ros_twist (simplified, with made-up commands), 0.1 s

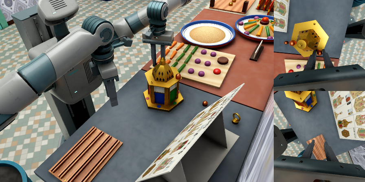R 454 -98 240, 0 0 -100, 88 -47 0, 42. L 387 254 151, 0 0 -100, -93 -37 0, 27. Base. Camera 939 -449 794, -53 52 -67, 75 66 -8

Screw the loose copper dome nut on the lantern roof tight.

right_twist: {linear: {x: 0.000, y: 0.000, z: 0.000}, angular: {x: 0.00, y: 0.00, z: 0.00}}
right_gripper: {position: 0.042}
left_twist: {linear: {x: -0.005, y: -0.008, z: -0.002}, angular: {x: 0.00, y: 0.02, z: 1.92}}
left_gripper: {position: 0.037}
cmd_vel: {linear: {x: 0.000, y: 0.000}, angular: {z: 0.00}}
